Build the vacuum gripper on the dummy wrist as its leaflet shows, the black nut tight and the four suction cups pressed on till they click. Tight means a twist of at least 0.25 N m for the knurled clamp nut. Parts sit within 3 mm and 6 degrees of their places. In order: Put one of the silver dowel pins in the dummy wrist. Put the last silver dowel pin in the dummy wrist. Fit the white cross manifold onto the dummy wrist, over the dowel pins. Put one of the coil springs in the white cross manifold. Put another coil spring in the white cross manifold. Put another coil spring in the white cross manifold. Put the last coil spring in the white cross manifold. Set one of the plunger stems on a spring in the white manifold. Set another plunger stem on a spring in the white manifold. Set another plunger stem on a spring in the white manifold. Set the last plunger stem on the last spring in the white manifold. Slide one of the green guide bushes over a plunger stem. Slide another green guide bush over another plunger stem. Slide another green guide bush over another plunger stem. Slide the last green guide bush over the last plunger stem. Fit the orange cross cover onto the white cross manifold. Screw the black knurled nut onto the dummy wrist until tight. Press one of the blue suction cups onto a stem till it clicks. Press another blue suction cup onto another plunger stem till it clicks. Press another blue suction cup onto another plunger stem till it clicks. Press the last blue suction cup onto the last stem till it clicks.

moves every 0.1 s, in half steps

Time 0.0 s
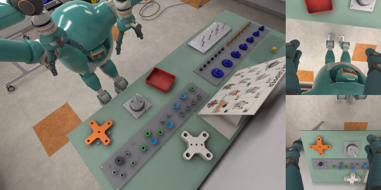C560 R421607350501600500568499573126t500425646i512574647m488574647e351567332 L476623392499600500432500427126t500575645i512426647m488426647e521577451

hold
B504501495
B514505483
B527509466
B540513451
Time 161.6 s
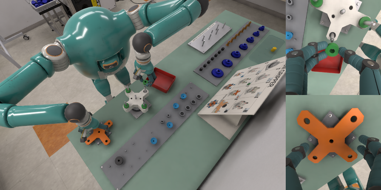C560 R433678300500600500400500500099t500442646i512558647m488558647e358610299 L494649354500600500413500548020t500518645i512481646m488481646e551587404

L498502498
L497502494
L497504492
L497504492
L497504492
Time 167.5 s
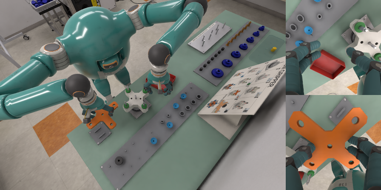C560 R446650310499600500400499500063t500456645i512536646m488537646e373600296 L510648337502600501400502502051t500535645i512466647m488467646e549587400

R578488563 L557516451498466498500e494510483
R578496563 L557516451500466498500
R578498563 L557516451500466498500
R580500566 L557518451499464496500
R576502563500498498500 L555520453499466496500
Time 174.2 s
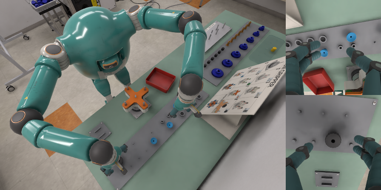C560 R463677266500600500438500421082t500450645i512549647m488549647e392618291 L535658315505600503414506449051t500535645i512466647m488467646e544596388

R500500500
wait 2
Rt500509500i500492500m500492500
R500502500500498500500t500513500i500488500m500488500
R502508500500486500500m500488500
R502516500500472500500t500507500i500488500m500488500
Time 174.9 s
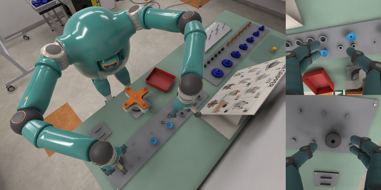C560 R463678266500600500442500419062t500460645i512540647m488540647e392619291 L535658315505600503414506449051t500535645i512466647m488467646e543596388

R502520498498466500500t500511500i500488500m500488500
R502522498498468500500t500511500i500488500m500488500
R500518500500480500500t500512500i500488500m500488500
R500512500t500505500i500499500m500497500
Rt500505499i500495499m500496499
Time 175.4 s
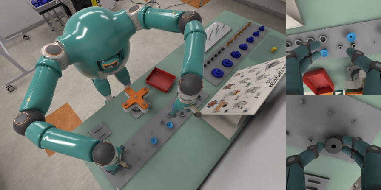C560 R463683266500600500461500408034t500473646i512525647m488524647e393621291 L535658315505600503414506449051t500535645i512466647m488467646e543596388

Rt500510497i500491498m500492498
Rt500516495i500485496m500486496
Rt500516495
hold
Rt500516495
Rm500488497
hold
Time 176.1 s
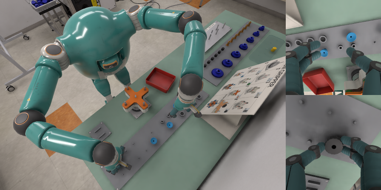C560 R463683266500600500461500408029t500476645i512522646m488523646e393621291 L535658315505600503414506449051t500535645i512466647m488467646e544596388

hold
R500490502500498500500e500488500
R499478504500494500500
R501470510500486500500
R504466517500476500500
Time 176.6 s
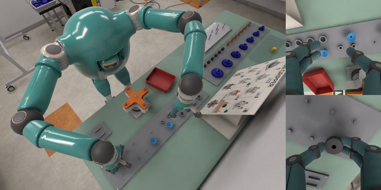C560 R463679267500600500465500406029t500476645i512522646m488523647e392618291 L535658315505600503414506449051t500535645i512466647m488467646e544596388

R508464529500468500500
R511466540502464500500
R512468544502464500500
R512470546500464500500
R512472546500464500500
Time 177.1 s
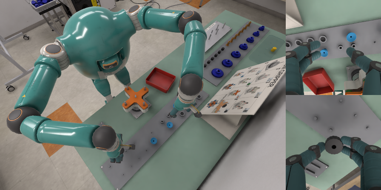C560 R466670277500600500497500400029t500476645i512522646m488523647e392615291 L535658315505600503414506449051t500535645i512466647m488467646e543596388

R513474548500462500500
R515478551500462500500
R513478550500462502500
R513476548502464500500
R515476551502464500500
